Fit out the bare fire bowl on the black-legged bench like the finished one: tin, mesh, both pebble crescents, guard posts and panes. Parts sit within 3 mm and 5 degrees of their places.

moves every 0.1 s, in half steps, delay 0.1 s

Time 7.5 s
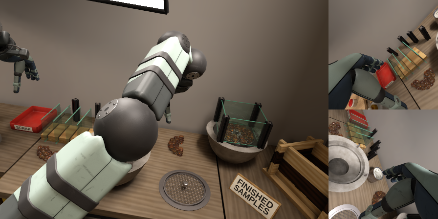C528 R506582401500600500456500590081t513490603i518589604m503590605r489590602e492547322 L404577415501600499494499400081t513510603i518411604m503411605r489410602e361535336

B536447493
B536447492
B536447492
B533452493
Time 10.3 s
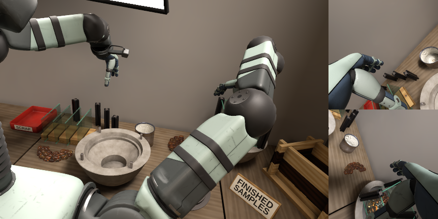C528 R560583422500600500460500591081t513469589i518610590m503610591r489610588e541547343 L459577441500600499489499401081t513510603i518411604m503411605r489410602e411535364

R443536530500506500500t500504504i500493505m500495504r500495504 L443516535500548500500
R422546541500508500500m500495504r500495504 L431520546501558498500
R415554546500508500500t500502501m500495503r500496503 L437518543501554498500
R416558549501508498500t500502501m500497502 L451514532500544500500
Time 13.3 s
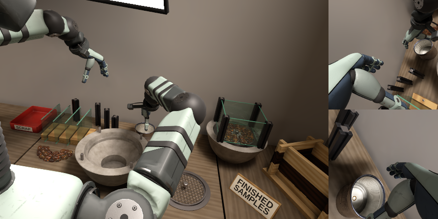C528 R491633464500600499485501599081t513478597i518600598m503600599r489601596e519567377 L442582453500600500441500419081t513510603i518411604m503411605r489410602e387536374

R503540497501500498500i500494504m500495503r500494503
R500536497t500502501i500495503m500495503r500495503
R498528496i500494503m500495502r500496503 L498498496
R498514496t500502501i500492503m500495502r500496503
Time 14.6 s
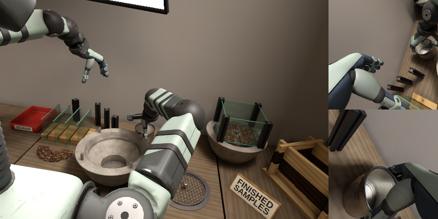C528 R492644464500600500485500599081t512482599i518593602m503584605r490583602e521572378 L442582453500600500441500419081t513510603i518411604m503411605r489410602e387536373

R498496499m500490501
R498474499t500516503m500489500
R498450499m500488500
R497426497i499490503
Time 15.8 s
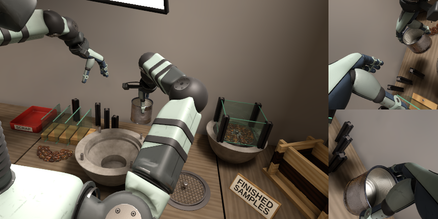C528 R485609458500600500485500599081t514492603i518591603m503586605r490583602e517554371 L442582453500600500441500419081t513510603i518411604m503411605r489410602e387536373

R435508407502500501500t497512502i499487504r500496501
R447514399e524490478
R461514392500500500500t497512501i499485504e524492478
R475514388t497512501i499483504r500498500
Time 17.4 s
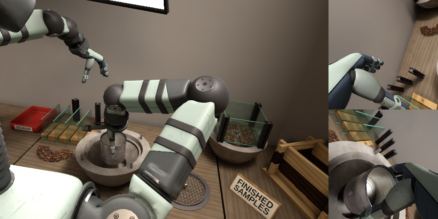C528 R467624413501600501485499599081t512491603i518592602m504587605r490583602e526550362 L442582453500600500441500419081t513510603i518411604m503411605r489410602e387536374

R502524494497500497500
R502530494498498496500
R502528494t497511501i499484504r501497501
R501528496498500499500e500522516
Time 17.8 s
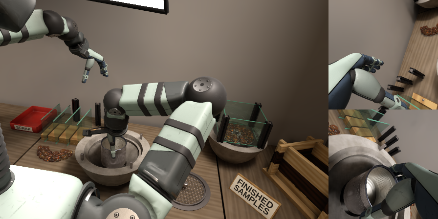C528 R468629413503600500484501599081t512491603i518592602m504587605r490583602e525551364 L442582453500600500441500419081t513510603i518411604m503411605r489410602e387536374

R500528497
R498528499
R500526497
R500524497
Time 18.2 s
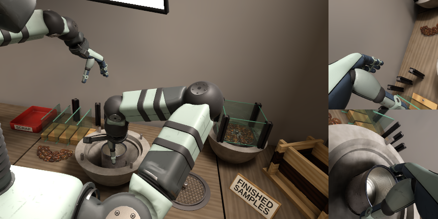C528 R468635413503600499485501599081t513491603i518592602m504587605r490583602e525555367 L442582453500600500441500419081t513510603i518411604m503411605r489410602e387536373

R500522497
hold
hold
R498502499t498511501i499483505m500483501
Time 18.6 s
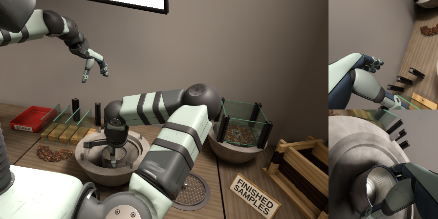C528 R468639412503600499485501599081t513491603i518592602m504587605r490583602e525557369 L442582453500600500441500419081t513510603i518411604m503411605r489410602e387536373

hold
Rt498508501i500487504m500488501r500498500
Rt499503501i500494502m500496501r500499500
Rt499500500i500499500m501500500r500501500
Rt499500500m500501500
Ri500499500r500501500
Rt499500500i500499500m500501500r500501500
Rt500498500i500501499m500502499r500503500
Rt500495498i499507495m500506496r500509498
Rt500491495i499512491m500508495r500512495
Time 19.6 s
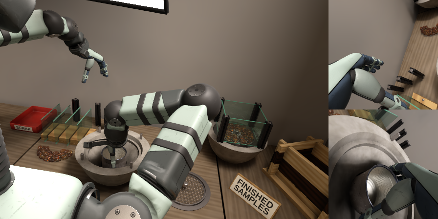C528 R468639412503600499485502599081t512486602i518596600m503591605r489587602e524557369 L442582453500600500441500419081t513510603i518411604m503411605r489410602e387537374

Rt499493495i499512491m500506497
Rt500495496i500505497
Rt500500499i500499501
Rt501502501i500496504
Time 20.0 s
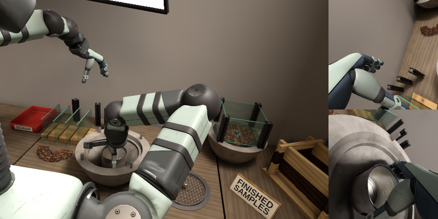C528 R468639412503600499485502599081t512478597i517607592m503598601r489597598e524557369 L442582453500600500441500419081t513510603i518411604m503411605r489410602e387537374

Rt502503502i500496503
Ri500497503
Rt501501501i501497502
Rt499501500i501497502
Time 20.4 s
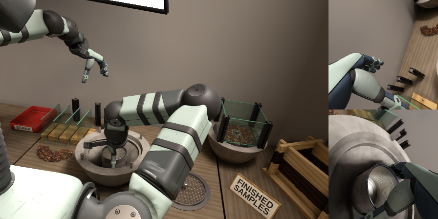C528 R468639412503600499485501599081t514481599i517603596m503598601r489598597e525557369 L442582453500600500441500419081t513510603i518411604m503411605r489410602e387536373

Ri500497502
R500496497i500497502
R500482497i500497502
R498464499
R497446497
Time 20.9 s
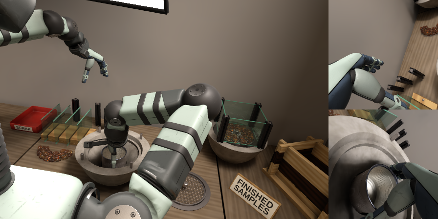C528 R468638412503600499485501599081t513482599i518598599m503598601r489598597e525556368 L442582453500600500441500419081t513510603i518411604m503411605r489410602e387536373

R500438497
R500446497
R498462499
R498480499
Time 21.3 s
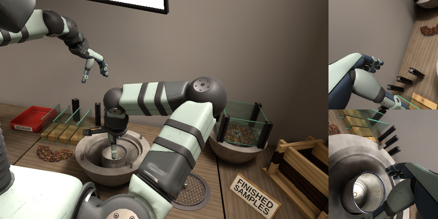C528 R468627412503600499485501599081t513482599i518597599m503598601r489598597e525550363 L442582453500600500441500419081t513510603i518411604m503411605r489410602e387536373

hold
hold
hold
hold
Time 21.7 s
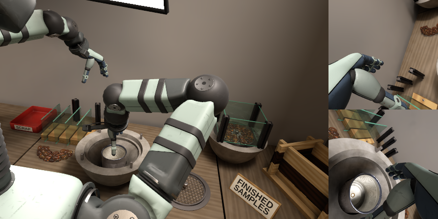C528 R468624412503600499485501599081t513482599i518597599m503598601r489598597e525549362 L442582453500600500441500419081t513510603i518411604m503411605r489410602e387537374

Rt500500501i500499501m500499500r500499501
Rt500503502i501496502m501497501r500485503
Rt500506504i502494504m501495503r501452494
Rt500507504i502493504m502493504r502439469
Rr502456459
Rr502481467
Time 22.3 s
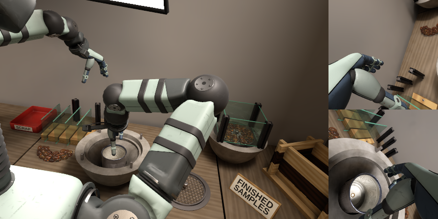C528 R468624412503600499485501599081t512486602i520593603m504593603r490552592e525549362 L442582453500600500441500419081t513510603i518411604m503411605r489410602e387536374

hold
Rr500499494
Rr500500496
hold
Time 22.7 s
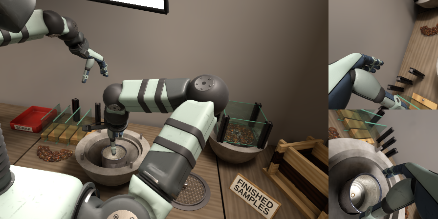C528 R468624412503600499485501599081t513489603i520589604m505590605r492533559e525549362 L442582453500600500441500419081t513510603i518411604m503411605r489410602e387536373

hold
hold
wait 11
R522498493t500506501i500496501m500498500e526512494
R549498489t500510501i500493501m500494500
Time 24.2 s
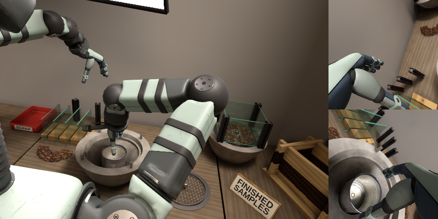C528 R468624412503600499485501599081t513489603i520589604m505590605r492533556e525549362 L442582453500600500441500419081t513510603i518411604m503411605r489410602e387536374

R578498486t500512501i500490501m500491500
R598498481502500501500t500511500i500490500m500490500
R608498479t500511500i500490500m500489500
R608500479t500511500i500490500m500489500e585556423
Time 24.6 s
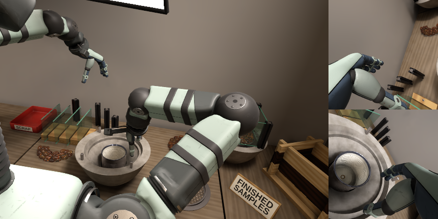C528 R486624410502600500485500599063t513503604i520577605m505580605r492533556e540554353 L442582453500600500441500419081t513510603i518411604m503411605r489410602e387536374

R608498479499500502500t500507500i500490500m500489500e575564419
R608498479t500505500i500495500m500495500
R608498479i500496500m500495500
R606502481500500500500t500503500i500499500m500499500r500500499
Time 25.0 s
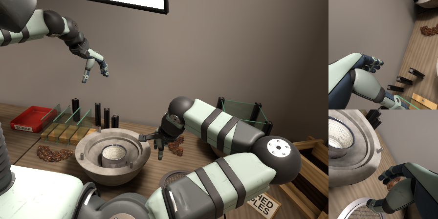C528 R506624406501600500485501599044t513511604i520567605m505569605r492533556e556567335 L442582453500600500441500419081t513510603i518411604m503411605r489410602e387536374

R601520481t500510499i500495499m500495499r500500498
R591540483500500500500t500501500i500499500m500498500r500500499
R564566487t500498500
R538582490r500500501
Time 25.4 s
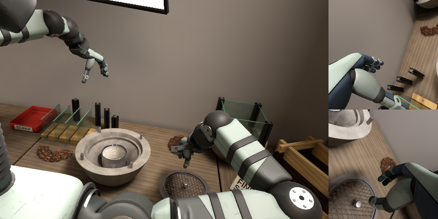C528 R530630402500600500485500599036t513517604i520564605m505565605r492533555e563581320 L442582453500600500441500419081t513510603i518411604m503411605r489410602e387536374

R514570496
R501546498
R497522497
hold
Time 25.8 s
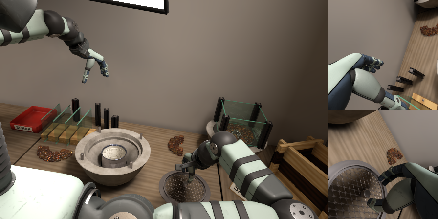C528 R533644401500600500484500599040t513513604i520565605m505566605r492533555e564588316 L442582453500600500441500419081t513510603i518411604m503411605r489410602e387536374

hold
R498498499
R498502499t500502500i500498500m500499500
R498520499t500505500i500495500m500495500
R497538500i500495500
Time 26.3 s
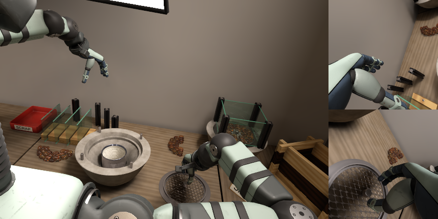C528 R534644401500600500484500599040t513513604i520565605m505566605r492533556e564589316 L442582453500600500441500419081t513510603i518411604m503411605r489410602e387536374

R498544499t500504500i500495500m500495500
R498538499t500504500i500494500m500495500
R498522496i500495500m500496500
R497506497t500504500i500494500m500495500
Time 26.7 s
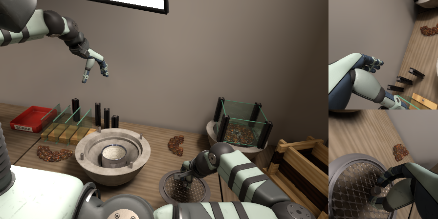C528 R534653402500600500484500599028t513518604i520559606m505560605r492533556e564590316 L442582453500600500441500419081t513510603i518411604m503411605r489410602e387536374

Rt500504500i500494500m500495500
Rt500504500i500494500m500495500
Rt500504500i500494500m500495500
Rt500504500i500494500m500495500
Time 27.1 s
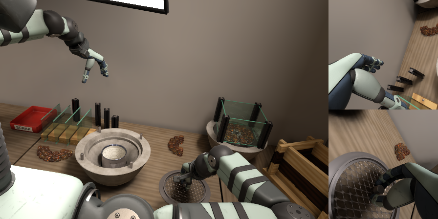C528 R533654401500600500484500599018t513523604i520551606m505554605r492533556e564590316 L442582453500600500441500419081t513510603i518411604m503411605r489410602e387536374

Rt500499500i500499499m500495500
Rm500495500
Rt500502500i499498499m500499500
Rt501511498i499494499m500498499r500500499
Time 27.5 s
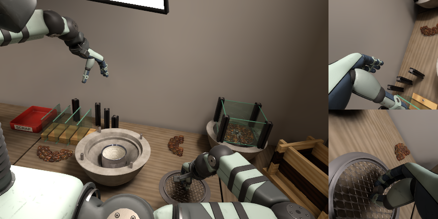C528 R533654402500600500484500599014t513522605i520549605m505549605r492533556e564590316 L442582453500600500441500419081t513510603i518411604m503411605r489410602e387536374

Rt501517495i499491498m500496497r500500497
Ri499491497m500495497
Rt501516495i498490497m499494497
Rm499493497r500500498
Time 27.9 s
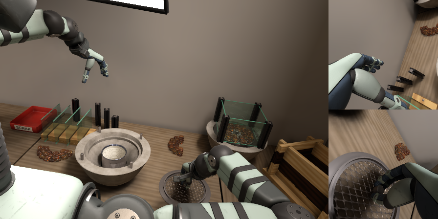C528 R533654401500600500484500599011t512525604i521548606m505548605r492534553e564590316 L442582453500600500441500419081t513510603i518411604m503411605r489410602e387536374

Rt502516495r500500498
Ri497490496r500500498
Rt503517495r500500498
R496498499r500500498
Rt503518494i498489496r500500498
Rm500493497r500501498
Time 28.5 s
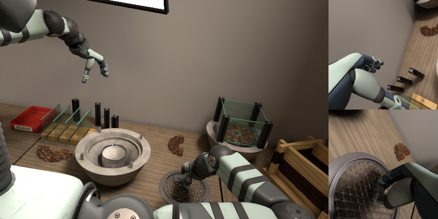C528 R533654402500600500484500599010t512525604i520547606m505548605r492534549e564590316 L442582453500600500441500419081t513510603i518411604m503411605r489410602e387536374

R498484499t503519494
R498460499
R498434499t503520493i497488495m500492496r500501499
R497416497t503520493
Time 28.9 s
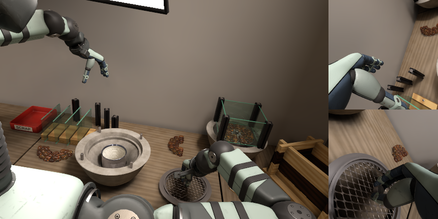C528 R533649402500600500484500599010t512525604i521547606m505548605r492535548e564590316 L442582453500600500441500419081t513510603i518411604m503411605r489410602e387536374

R493408499500502500500
R486406501i496488495r500501499
R472408502500502500500
R454414505500504500500
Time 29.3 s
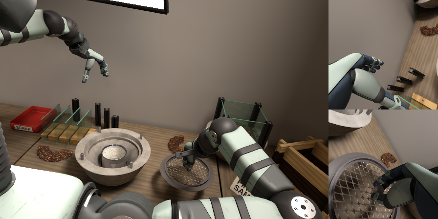C528 R532632402500600500485500599010t512525605i522547606m506548605r492535547e564584318 L442582453500600500441500419081t513510603i518411604m503411605r489410602e387536374

R433426511500506500500
R413444515500508500500e472428560
R396464516500508500500
R386480518500510500500t504520493i496487494
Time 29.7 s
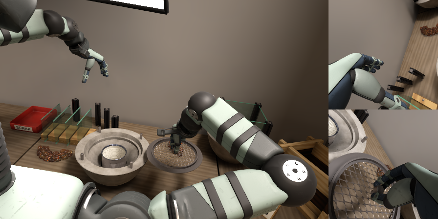C528 R517616405500600500490500600010t512525605i521547606m506548605r492536546e560570326 L442582453500600500441500419081t513510603i518411604m503411605r489410602e387536374

R384488518500510500500
R385490517500510500500
R384490518500510500500
R384490518500512500500e400448580
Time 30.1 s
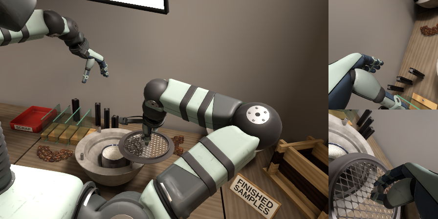C528 R496614408501600499497501600010t513525605i521547606m506548605r492536546e546554343 L442583453500600500441500419081t513510603i518411604m503411605r489410602e387536374

R389492518502510501500
R399496516502508501500e397462551
R424504511500506500500e413466531
R458516503500504500500
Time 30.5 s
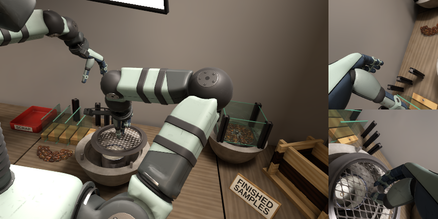C528 R470614413501600499505501600010t513525605i520547606m506548605r492536546e525544357 L442582453500600500441500419081t513510603i518411604m503411605r489410602e387536374

R486520498
R498516499
R501508498
hold
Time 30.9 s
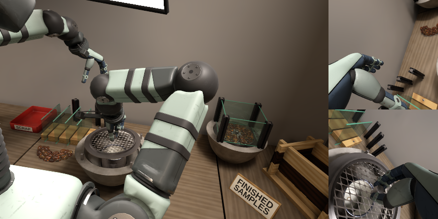C528 R467618414501600499506501600010t513525605i520547606m506548605r492536546e518542360 L442582453500600500441500419081t513510603i518411604m503411605r489410602e387536374

hold
hold
hold
hold
R501498498
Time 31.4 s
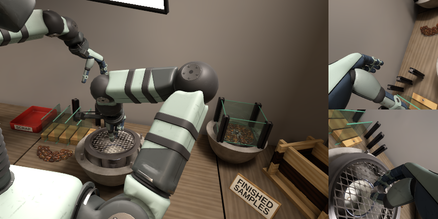C528 R467618414500600499506501600010t513525605i520547606m506548605r492536546e518542361 L442582453500600500441500419081t513510603i518411604m503411605r489410602e387536374

R503498497
hold
hold
hold
R500510497t504521493i497486494m499493497
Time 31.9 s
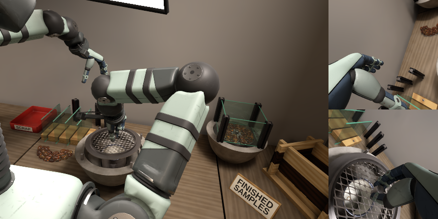C528 R467618413500600499506501600010t513525605i520547606m506548605r492536546e518542360 L442582453500600500441500419081t513510603i518411604m503411605r489410602e387536374

R501522498500498503500
R503528497502496504500
R504528498502496504500
R500526497
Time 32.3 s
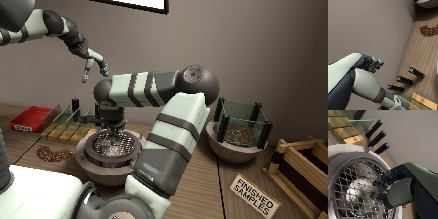C528 R468622414499600499504501600009t514525605i523546606m506548605r492536546e520544362 L442582453500600500441500419081t513510603i518411604m503411605r489410602e387536374

R500526497
R497522497i494486493
R498518499
R500510497
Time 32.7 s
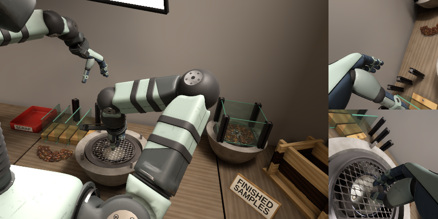C528 R468628414498600500503500600009t514525605i523546606m506547605r492536546e520547364 L442582453500600500441500419081t513510603i518411604m503411605r489410602e387536374

R500502497
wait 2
Rt503515495i496489495m500496498
Rt501505499i498496499m500499500
Rt500499500i500501500m500501500
